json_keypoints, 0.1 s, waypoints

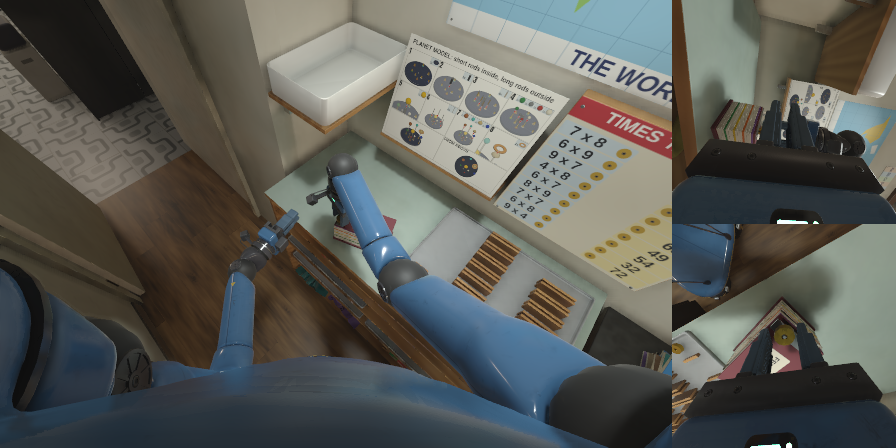R 580 31 118, 0 0 -100, 82 58 0, 36. L 557 178 140, 87 -49 0, 0 1 100, 13. Base. Camera 99 6 857, 52 4 -85, 8 -100 0
{"right": {"points": [580.1, 30.8, 237.8, 556.9, 14.6, 117.8, 602.7, 46.9, 117.7]}, "left": {"points": [452.1, 236.7, 139.4, 556.6, 177.7, 156.4, 556.5, 177.4, 123.0]}, "base": [0.0, 0.0, 0.000]}

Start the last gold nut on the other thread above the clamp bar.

{"right": {"points": [575.5, 25.5, 262.8, 555.0, 5.9, 142.8, 595.4, 44.8, 142.7]}, "left": {"points": [452.2, 236.7, 138.3, 555.9, 176.5, 155.7, 555.9, 176.3, 122.3]}, "base": [0.3, 0.4, 0.000]}
